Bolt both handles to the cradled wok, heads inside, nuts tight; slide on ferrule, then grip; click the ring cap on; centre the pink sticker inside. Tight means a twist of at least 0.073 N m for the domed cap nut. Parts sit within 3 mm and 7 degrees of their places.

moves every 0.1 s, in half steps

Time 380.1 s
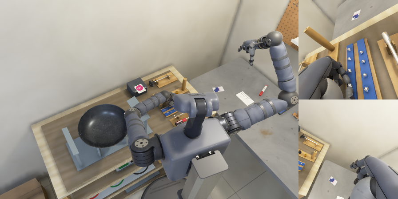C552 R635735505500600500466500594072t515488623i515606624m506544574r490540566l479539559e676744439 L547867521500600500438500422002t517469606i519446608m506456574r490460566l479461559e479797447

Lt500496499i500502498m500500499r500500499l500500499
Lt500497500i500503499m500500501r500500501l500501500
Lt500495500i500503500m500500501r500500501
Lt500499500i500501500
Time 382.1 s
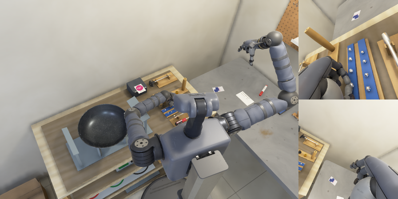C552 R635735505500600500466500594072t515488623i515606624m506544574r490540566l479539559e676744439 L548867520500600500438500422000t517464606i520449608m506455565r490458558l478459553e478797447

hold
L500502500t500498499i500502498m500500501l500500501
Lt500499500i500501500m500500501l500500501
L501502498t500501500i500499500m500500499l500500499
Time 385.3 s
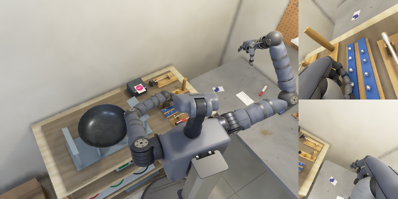C552 R635735505500600500466500594072t515488623i515606624m506544574r490540566l479539559e676744439 L548867520500600500438500422000t517463606i519450608m507456568r490459560l478460555e478797447

L500496500l500500498
Lt500498499i500502499m500500499l500500499
L500498500i500501500m500500501r500500501l501500500
hold
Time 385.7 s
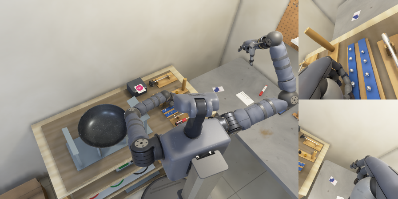C552 R635735505500600500466500594072t515488623i515606624m506544574r490540566l479539559e676744439 L548867520500600500438500422000t517462606i519450607m507456567r490458559l479460554e478797447

Lt500498499i500502499
Lt500497499r500500499
Lt501496499i501503498m500500499l500500499
Lt501496498m500500498r500500498l500499499
Lt501495498i501504498m500500497r500499498l500499498
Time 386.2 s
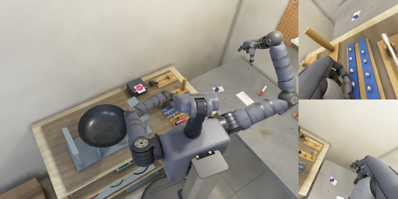C552 R635735505500600500466500594072t515488623i515606624m506544574r490540566l479539559e676744439 L548867520500600500438500422000t518461606i520450607m507456566r490458558l479459553e478797447

Lr500499498
Lt500499499i500501499
Lt500498499m500500501r500500501l500500501
Lt500499499m500500502r500501502l500501502
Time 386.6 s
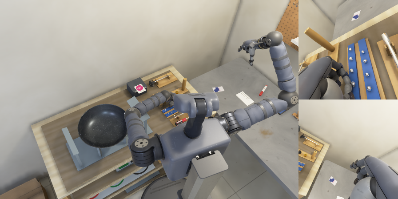C552 R635735505500600500466500594072t515488623i515606624m506544574r490540566l479539559e676744439 L548867520500600500438500422000t517461606i520450607m507456565r490458558l478459552e478797447

Li500501499m500500503
Lr500501502
Ll501500501
hold
Lm500500501
hold
L500502500t500501500i499498500m500501502r500500501l500500501
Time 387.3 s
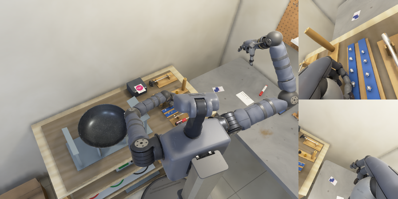C552 R635735505500600500466500594072t515488623i515606624m506544574r490540566l479539559e676744439 L548867520500600500438500422000t517461606i520449607m507456568r490459560l479460554e478797447

L500504500t500505501i499492501m499501504r500501503l500500503
Lt500507501i498489501m499500502r500502504
L500502500m500500502
Li499495500m500500502r500500502l500500502
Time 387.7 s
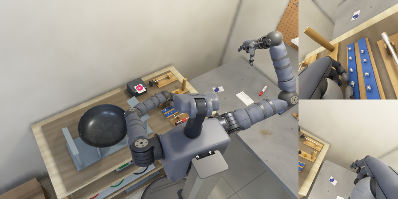C552 R635735505500600500466500594072t515488623i515606624m506544574r490540566l479539559e676744439 L548868520500600500438500422005t517468607i518439608m506457571r491461564l479460557e479797447

Lm500500502
Lm500500502r500499501l500501501
Lm500500502l500501501
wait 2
L498500499t500495500i500505500
hold
